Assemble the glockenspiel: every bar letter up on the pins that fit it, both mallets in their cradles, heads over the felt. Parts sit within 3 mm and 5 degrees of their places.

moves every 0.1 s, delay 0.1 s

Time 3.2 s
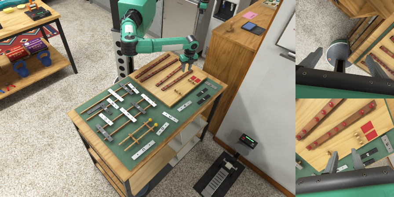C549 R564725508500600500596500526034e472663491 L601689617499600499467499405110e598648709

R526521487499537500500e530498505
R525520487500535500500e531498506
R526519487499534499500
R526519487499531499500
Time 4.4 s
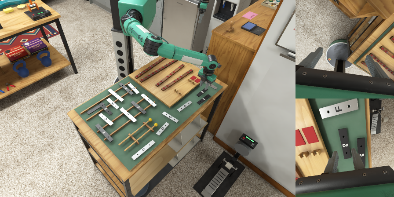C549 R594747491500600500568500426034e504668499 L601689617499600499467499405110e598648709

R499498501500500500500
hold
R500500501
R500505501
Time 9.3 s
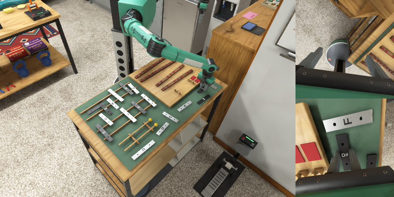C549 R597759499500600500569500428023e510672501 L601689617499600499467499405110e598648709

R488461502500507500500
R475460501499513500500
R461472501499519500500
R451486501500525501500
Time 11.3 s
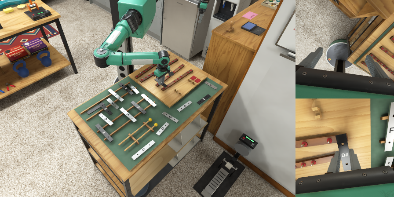C549 R521745500499600501428499430023e429686495 L601689617499600499468499405110e598648709

R500501501500500499500
R501503500
R501506500
R501508501
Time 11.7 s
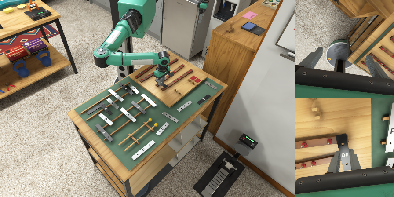C549 R521746499500600501428500430023e429686495 L600689617499600499467499405110e598648709

R500510501499500499500
R500510501
R499508501
R500505501
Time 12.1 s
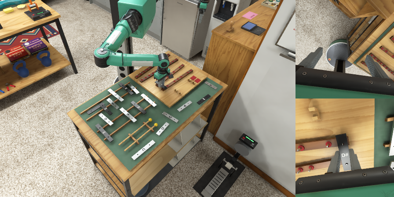C549 R521751499500600500428500430023e429686495 L600689617499600499467499405110e598648709

R499502501
hold
hold
R500499501500500500511
hold
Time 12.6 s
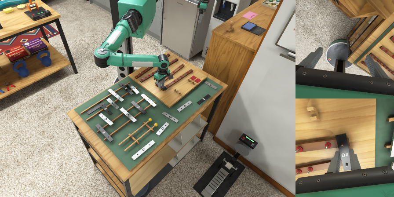C549 R521752499500600500428500430023e429686495 L601689617499600499467499405110e598648709

hold
hold
R499494501
R499485501
R491478493
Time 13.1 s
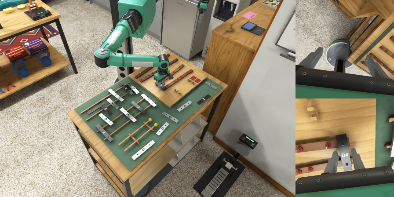C549 R521751499500600500428500430034e429686495 L600689617499600499467499405110e598648709

R478476477e480512509
R466481463e470519514
R459491456e470519516
R455498452e474517516
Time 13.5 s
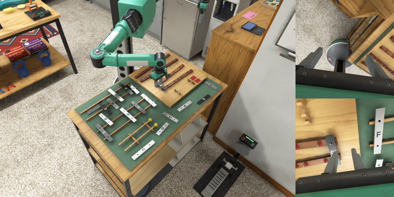C549 R513743490501600500428501430034e421691498 L601689617499600499467499405110e598648709

R455500451e477513515
R456502453e483509512
R456505453499500501500e486507510
R462507460e491505507
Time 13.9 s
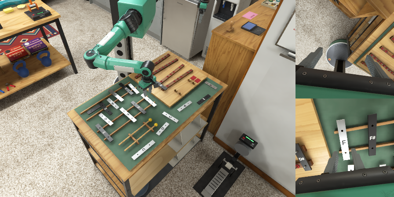C549 R495743470501600501428501430034e410697505 L601689617499600499468499405110e598648709

R471507469e495502504
R483505482e499501501
R493502493
hold
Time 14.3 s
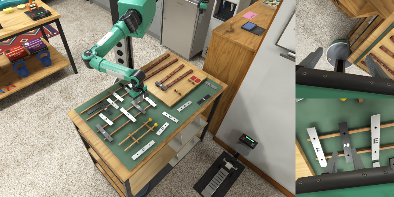C549 R483747456500600501428501430034e407699508 L600689617499600499467499405110e598648709

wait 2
R499499501
hold
R500499501
hold
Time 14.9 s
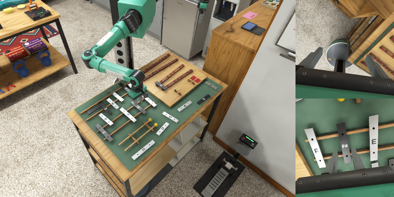C549 R483747456500600500428500430034e407699508 L600689617499600499467499405110e598648709

hold
hold
R499506500
R499513499
R499520499499500500500
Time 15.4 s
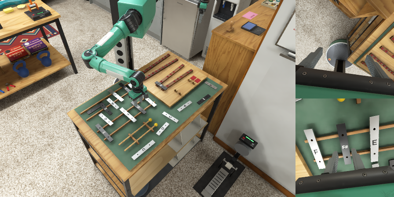C549 R483749455500600500428500430034e407699508 L600689617499600499467499405110e598648709

R500522500
R499518500
R499510501
R499504501
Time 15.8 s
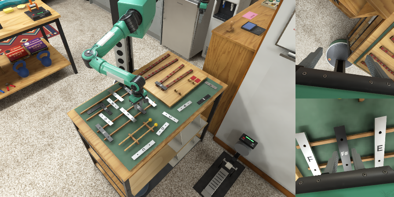C549 R483757455500600499428500430034e407698508 L600689617499600499467499405110e598648709

hold
hold
hold
R500499502500500500481
Re502502499
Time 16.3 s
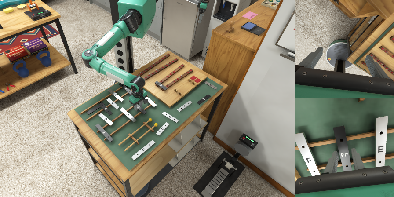C549 R483758455500600499428500430033e407698508 L600689617499600499467499405110e598648709

hold
R499499501
R499494501
R499485501
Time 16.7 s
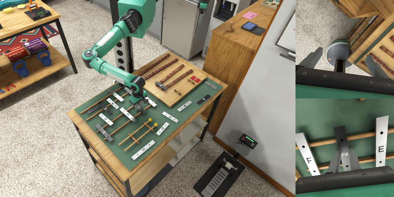C549 R483758455500600499428500430023e407699508 L601689617499600499467499405110e598648709

R504473506
R512462513e506500496
R523464525
R534477537
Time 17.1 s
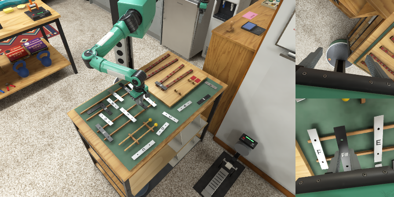C549 R486746458500600499428500430023e407699508 L600689617499600499467499405110e598648709

R541491545e516492488
R543497547
R543499547
R543500548501500499500
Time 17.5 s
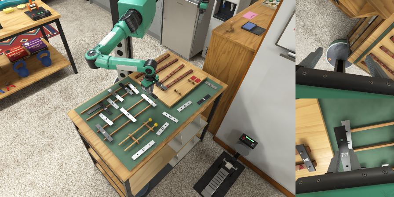C549 R501742474500600499428499430023e413696503 L601689617499600499467499405110e598648709

R543499549
R543499548
R543500548
R544500548
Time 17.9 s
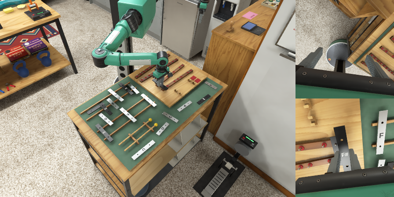C549 R521742496500600499428499430023e427687496 L600689617499600499467499405110e598648709

R543500548e555475487
R543501548e558474489
R542502547e563474494
R541505546e564477498
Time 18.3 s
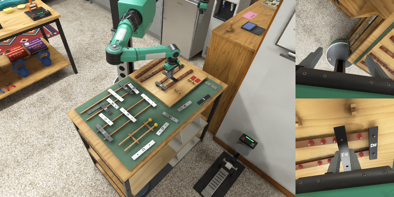C549 R539743516499600499428499430023e449677490 L601689617499600499467499405110e598648709

R536506540501500499500
R527507531
R515505519
hold
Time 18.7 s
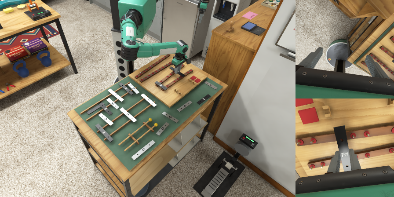C549 R553746530500600500428499430023e471670490 L601689617499600499467499405110e598648709

R501499502
hold
hold
hold
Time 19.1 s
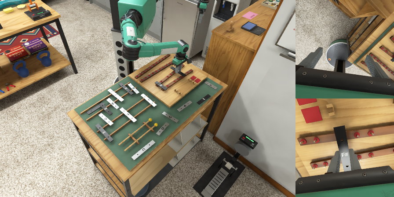C549 R553746531500600500428500430023e474669490 L600689617499600499467499405110e598648709

R499502500
R498505499500500499500
R498508499
R499509500
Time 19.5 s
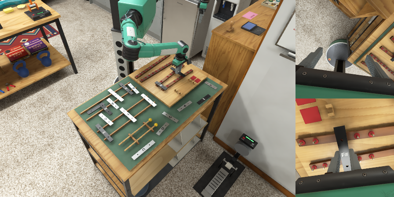C549 R553748530501600500428501430023e473670490 L601689617499600499467499405110e598648709

R499508501
R500506501
R500503501
hold
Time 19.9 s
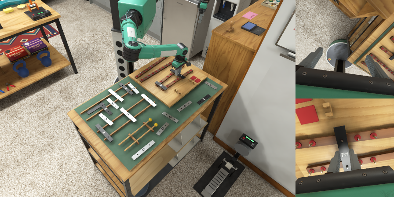C549 R553751530501600500428501430023e474671490 L601689617499600499467499405110e598648709

hold
hold
R499500501500500500511
hold
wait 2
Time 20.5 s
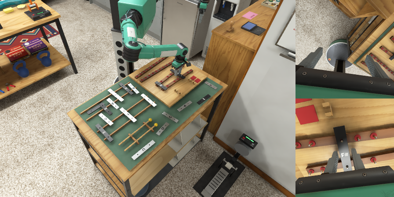C549 R553752530501600500428501430034e474671490 L601689617499600499467499405110e598648709

R499494501
R500485501
R490478497
R473476490
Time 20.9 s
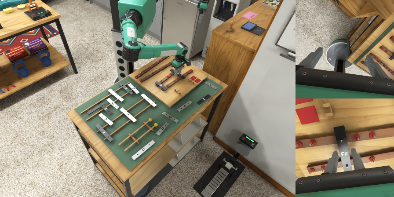C549 R553749530501600500428501430034e473671490 L600689617499600499467499405110e598648709

R456481482
R446489478
R442496476
R441499476499499501500
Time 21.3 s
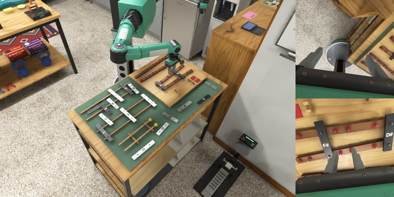C549 R537742523501600501428501430034e451676490 L600689617499600499467499405110e598648709

R441499476
R441499476e434538528
R440499476500500501500e439539534
R441499476
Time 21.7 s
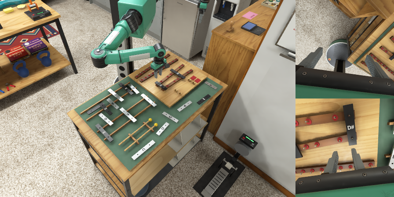C549 R513742513501600500429501430034e421691499 L601689617499600499468499405110e598648709

R441499476500499501500e449519539
R440499476e452502540
R440499476e455495541
R439499475499499502500e460490540
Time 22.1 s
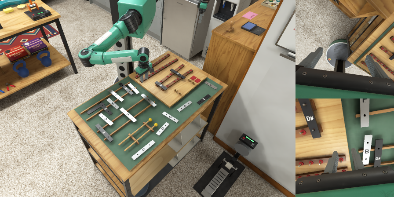C549 R488742503502600501430502429034e397701516 L600689617499600499468499405110e598648709

R440499475e464487539
R441500475
R441502475
R444505477e481499531
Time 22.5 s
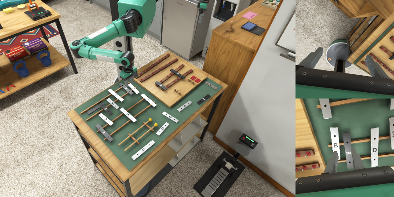C549 R466742493500600500430500428034e381697533 L600689617499600499467499405110e598648709

R452507481e487501524
R464507486e492501516
R478505492e496501509
R490502497
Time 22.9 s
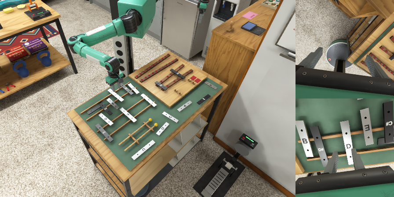C549 R444746483500600500430500428034e375697545 L600689617499600499467499405110e598648709

hold
hold
R500499501500499500500
hold
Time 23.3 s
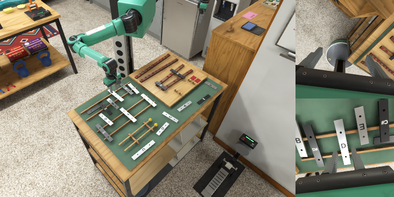C549 R441746482500600500430500428034e374697546 L601689617499600499467499405110e598648709

hold
R501506501
R503514501499500499500
R503521501e501507500
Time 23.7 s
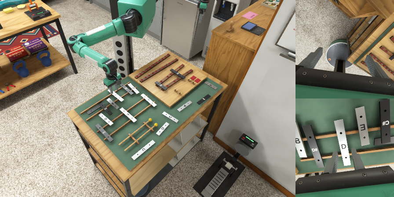C549 R442748482500600500431500428034e374697545 L600689617499600499467499405110e598648709

R502523501e501508500
R500518501e502507499
R500511501
R499505501
